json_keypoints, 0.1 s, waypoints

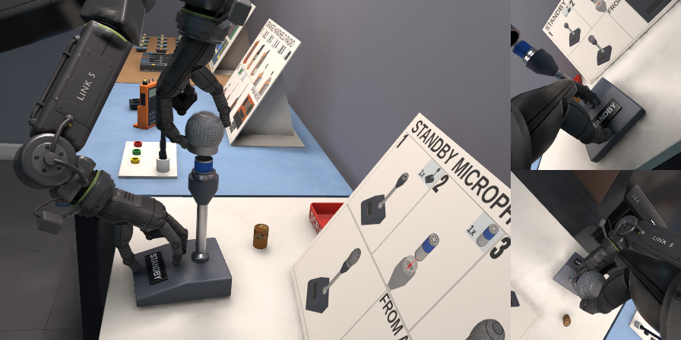R 473 -3 233, 43 3 -90, -90 -9 -44, 45, tips 12 10 105, 19 68 105, 6 68 105, -8 36 47, -18 35 42. L 413 -11 37, 26 4 -97, -97 3 -25, 44, tips 13 -11 104, 20 -68 105, 6 -68 105, -8 -34 55, -18 -33 50. Base. Camera 427 -625 448, 17 90 -40, 98 -15 8
{"right": {"points": [420.8, -7.6, 340.6, 502.2, -0.4, 246.9, 443.6, -6.4, 218.4], "thumb": [12.5, 10.1, 104.5], "index": [19.4, 68.3, 105.0], "middle": [6.0, 67.9, 105.3], "ring": [-8.3, 36.3, 46.8], "little": [-18.3, 35.1, 42.5]}, "left": {"points": [382.3, -16.4, 153.2, 382.0, -10.4, 29.1, 444.1, -12.4, 45.5], "thumb": [12.5, -11.0, 104.2], "index": [19.6, -67.8, 105.4], "middle": [5.5, -68.0, 104.7], "ring": [-8.5, -34.2, 55.1], "little": [-18.2, -33.0, 49.7]}, "base": [0.0, 0.0, 0.000]}

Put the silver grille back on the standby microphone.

{"right": {"points": [421.5, -7.0, 337.3, 495.9, -0.2, 240.1, 450.9, -4.1, 218.3], "thumb": [12.7, 21.1, 103.5], "index": [19.2, 62.5, 105.2], "middle": [6.1, 63.7, 104.5], "ring": [-8.6, 35.0, 47.2], "little": [-17.7, 34.2, 43.3]}, "left": {"points": [383.4, -17.2, 148.3, 382.9, -11.0, 24.3, 444.7, -13.1, 40.4], "thumb": [12.6, -10.7, 104.2], "index": [19.8, -67.9, 105.5], "ring": [-8.5, -34.3, 54.7], "little": [-18.2, -32.8, 48.0]}, "base": [0.0, 0.1, 0.000]}
